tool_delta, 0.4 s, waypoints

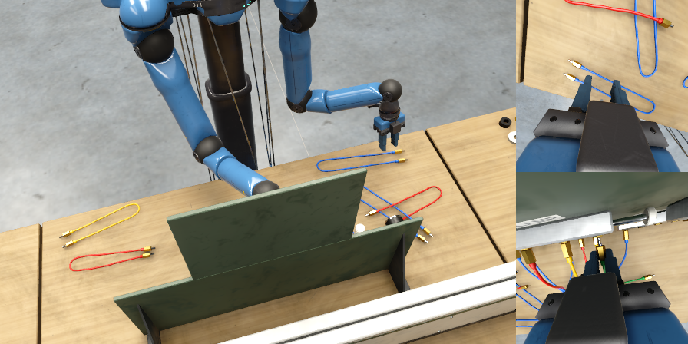R -20 1290 610, 8 95 -30, -97 0 -26, 15. L 389 1340 1035, 10 97 -24, -91 0 -41, 37. Base. Camera 1473, -5 82 57, 100 6 0

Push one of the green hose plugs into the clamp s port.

R512499502500501500485 L500500500
